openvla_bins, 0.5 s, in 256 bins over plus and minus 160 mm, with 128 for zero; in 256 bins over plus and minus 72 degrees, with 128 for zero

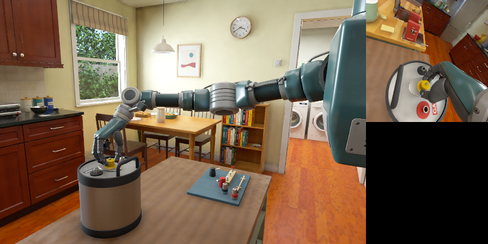R -240 125 767, 6 100 7, -79 9 -61, 24, tips 15 26 124, 24 65 126, 6 65 126, -10 40 66, -22 39 59. Base. Camera 1310, 2 -98 -19

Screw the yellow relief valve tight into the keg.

127 128 128 127 141 131 16 129 141 126 128 125 127 128 126 126 128 128 125 128 128 126 128 128 128
